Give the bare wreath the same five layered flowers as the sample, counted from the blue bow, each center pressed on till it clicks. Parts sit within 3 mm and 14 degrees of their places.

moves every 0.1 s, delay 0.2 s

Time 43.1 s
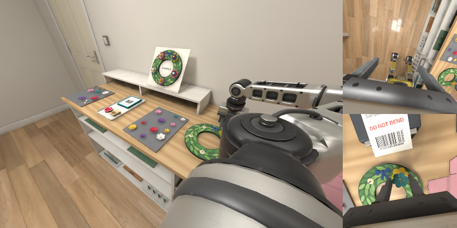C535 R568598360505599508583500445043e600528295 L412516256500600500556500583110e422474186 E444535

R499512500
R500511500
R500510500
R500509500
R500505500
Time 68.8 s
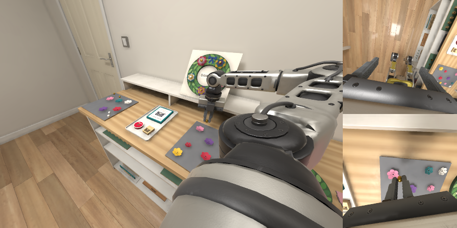C535 R545594370499600500594501467013e594525314 L412516256500600500556500583110e425474184 E444535

B436500501
B439500500
B442500500
B445500500
B448500500
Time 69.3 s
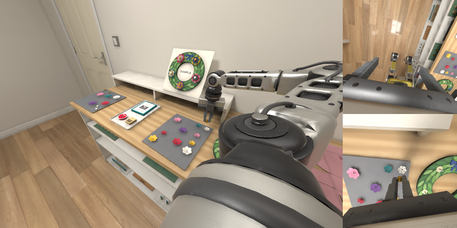C535 R545594370499600500594501467013e591525316 L412516256500600500556500583110e422474186 E444535

B452500500
B457500500
B461500500
B465500500
B469500500
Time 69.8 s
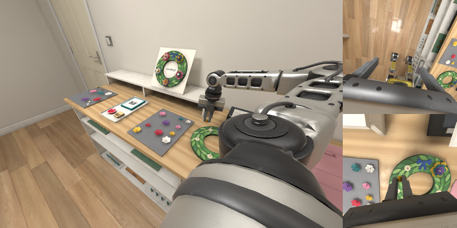C535 R545594370499600500594501467013e591525316 L412516256500600500556500583110e422474186 E444535

B473500500
B477500501
B482500501
B488500500
B493500499
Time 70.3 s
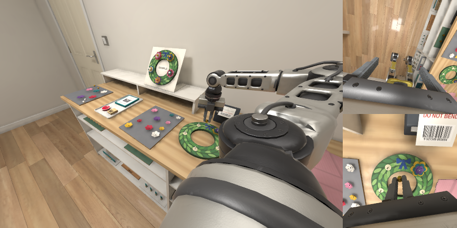C535 R545594370499600500594501467013e592525315 L412516256500600500556500583110e423474186 E444535

hold
hold
hold
hold
hold
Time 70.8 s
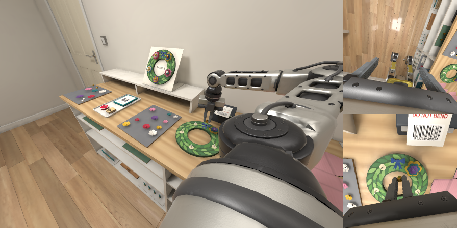C535 R545594370500600500594500467013e591525316 L412516256500600500556500583110e422474186 E444535

R507503498
R514506495
R520508493
R522508492
R519507493
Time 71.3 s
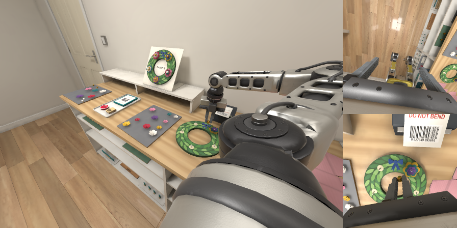C535 R549596368499600500594500467013e593525312 L412516256500600500556500583110e422474186 E444535

R514506495500501499500
R507503498
R503501500
hold
R500500500
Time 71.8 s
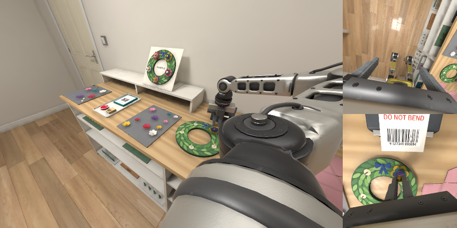C535 R556599366500600500594500466013e595523308 L412516256500600500556500583110e422474186 E444535

hold
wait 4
R499505500
R499510500
R500512500
R500510500
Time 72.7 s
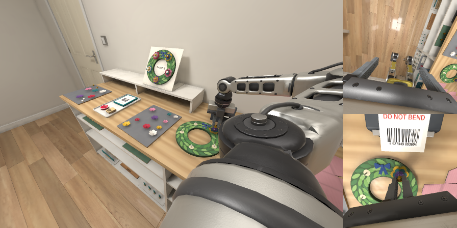C535 R556601366500600500594500466013e595524309 L412516256500600500556500583110e422474186 E444535

R500506500
hold
hold
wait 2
R500503500
R500506500
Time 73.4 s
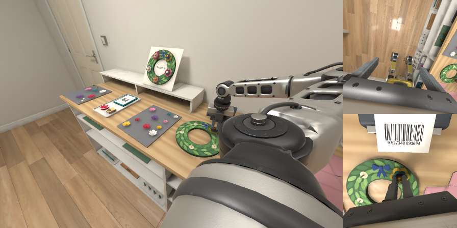C535 R556603366500600500594500466013e594524310 L412516256500600500556500583110e422474186 E444535

R500507500
R500510500
hold
hold
R500506500e502505498
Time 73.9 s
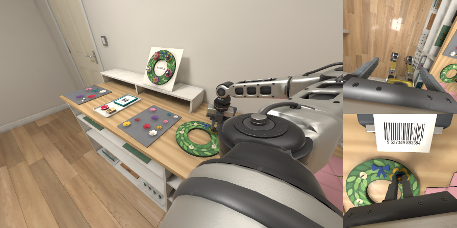C535 R556604367500600501594500466013e594524311 L412516256500600500556500583110e422474187 E444535

R500502500e501504499
R500499500
R500496500
R500495500
hold
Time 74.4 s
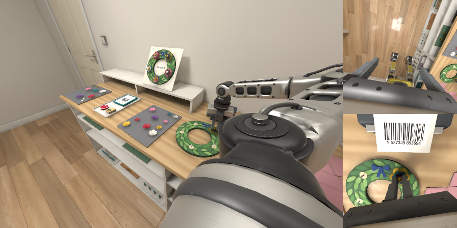C535 R556604366500600500594500466013e595525310 L412516256500600500556500583110e422474186 E444535

hold
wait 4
R500501500
R500502500
R500502500
R500501500500500500510
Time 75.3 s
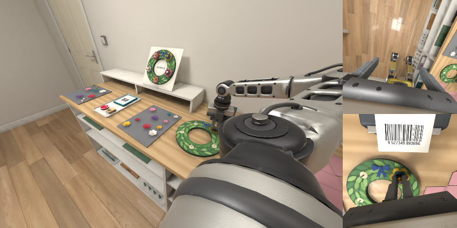C535 R556603366500600500594500466013e595525310 L412516256500600500556500583110e422474186 E444535

R500500500500500500509
hold
hold
hold
hold
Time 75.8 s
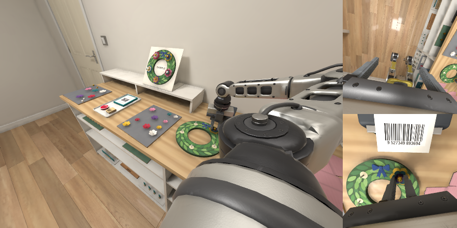C535 R556604366500600500594500466022e595525310 L412516256500600500556500583110e422474186 E444535

R499489500
R495479501500500500540
R479480505500500500540
R462487509500501500527
R452495512500502500500
R449499513500503500500
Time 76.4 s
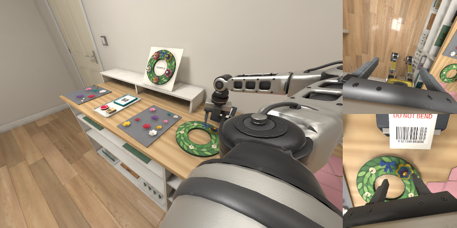C535 R548596368500600500594500466066e592524314 L412516256500600500556500583110e422474186 E444535

R449500513500504500500
R449500513500504500500
R449501513500503501500
R449501514500503501500
R449500513500504500500
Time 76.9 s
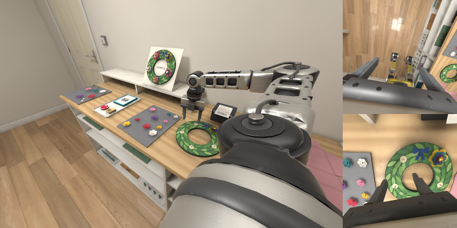C535 R523596374500600500592500460066e581529329 L412516256500600500556500583110e422474186 E444535

R450500513500504500500
R451500513501503500500
R454500512501503500500
R464500509500503501500e467505514
R475500506500502501500
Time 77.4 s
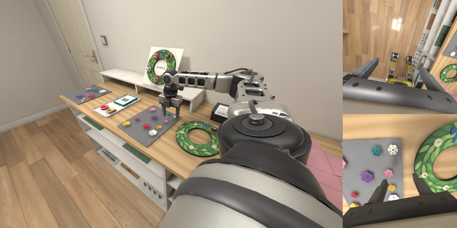C535 R494596382500600500589500454066e556538346 L412516256500600500556500583110e422474186 E444535

R487500504
hold
hold
hold
B502500500
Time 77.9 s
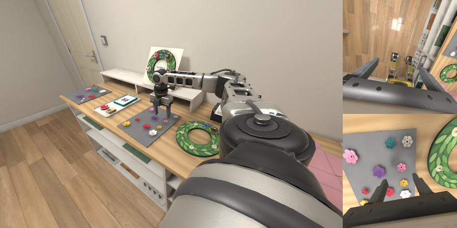C535 R487596384499600500588500452066e549538348 L412516256500600500556500583110e422474186 E444535

B505500500
B510500500
B516500500
B522500500
B527500500
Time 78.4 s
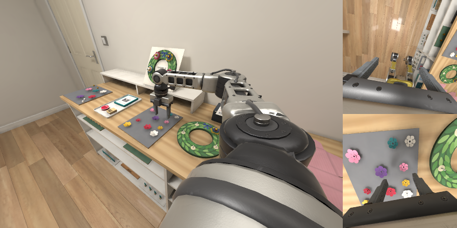C535 R487596384499600500588501452066e550538348 L412516256500600500556500583110e423474186 E444535

B532500500
B537500500
B542500500
B547500500
B551500501
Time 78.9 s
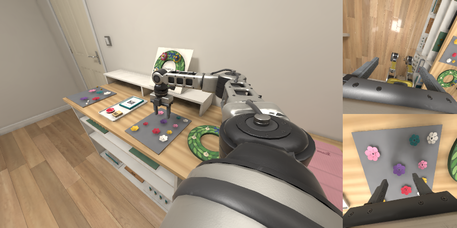C535 R487596384499600500588501452066e551538347 L412516256500600500556500583110e424474185 E444535

B555500501
B558500500
B561500500
B564500500
B568500500
